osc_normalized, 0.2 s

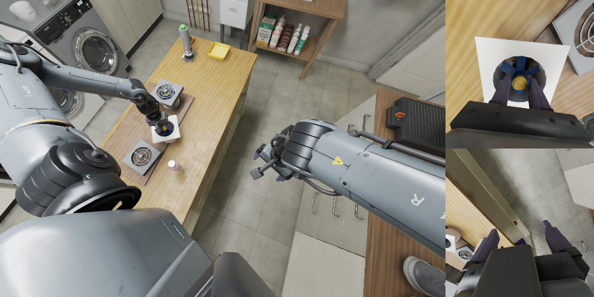R 392 11 350, 0 0 -100, 0 -100 0, 94. L 237 553 100, 0 0 -100, -82 58 0, 37. Base. Camera 198 39 854, 24 24 -94, 72 -70 0

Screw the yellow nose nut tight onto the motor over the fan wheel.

[0.000, 0.000, 0.000, 0.000, 0.000, 0.000, -1.00, 0.000, 0.003, 0.000, 0.001, 0.001, 0.057, 0.99, 0.000, 0.000, 0.000]
